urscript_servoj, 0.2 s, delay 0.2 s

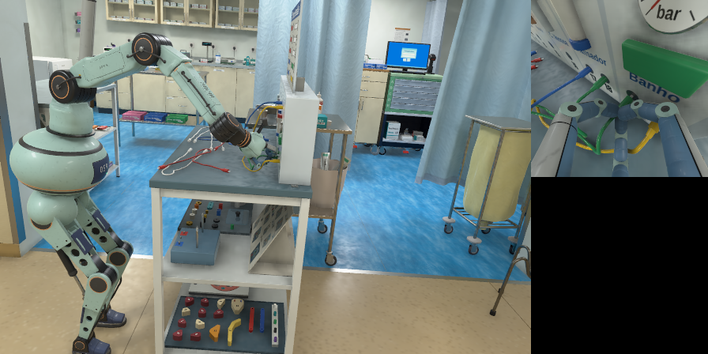R joints 21 53 74 84 54 2, 705 -78 931, 63 59 -51, 33 -79 -52, 1, tips 0 -9 134, 5 3 130, -8 7 135. Torso joints 274. Base. Camera 667 -1475 1336, 2 94 -33, 100 1 7
servoj([0.3737, 0.9236, 1.2896, 1.4720, 0.9391, 0.0373])
rq_move(253)
set_thumb([0.000, -0.009, 0.134])
set_index([0.005, 0.003, 0.130])
set_middle([-0.008, 0.007, 0.135])
set_torso([0.274])
set_base([0.000, 0.000, 0.0000])

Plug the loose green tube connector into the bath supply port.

servoj([0.3657, 0.9381, 1.3025, 1.5813, 0.9182, -0.0697])
rq_move(255)
set_thumb([0.000, 0.003, 0.126])
set_index([-0.003, -0.002, 0.124])
set_middle([0.006, -0.004, 0.122])
